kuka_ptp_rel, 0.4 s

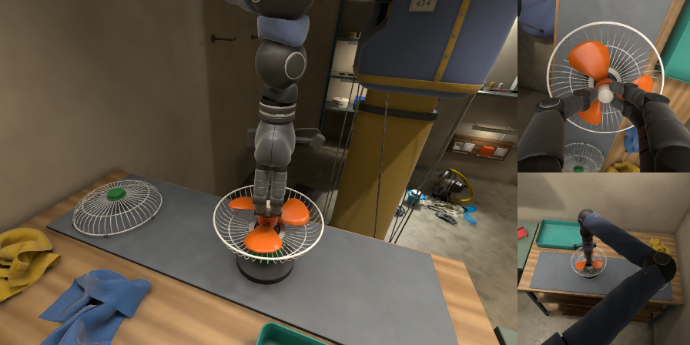R joints 88 43 -100 98 -80 -3 130, 770 -269 184, -1 0 -100, 97 26 -1, 19, tips 0 -21 175, 15 18 177, -15 23 178. Torso joints 867. Base. Camera 1147 -139 490, -79 -34 -51, -41 91 4

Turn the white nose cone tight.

PTP_REL {A1 -1.36, A2 0.17, A3 2.08, A4 -0.07, A5 -1.10, A6 -1.08, A7 18.02}
GRIP(3.1)
SET_middle({middle_x 0.0, middle_y -1.2, middle_z -0.5})
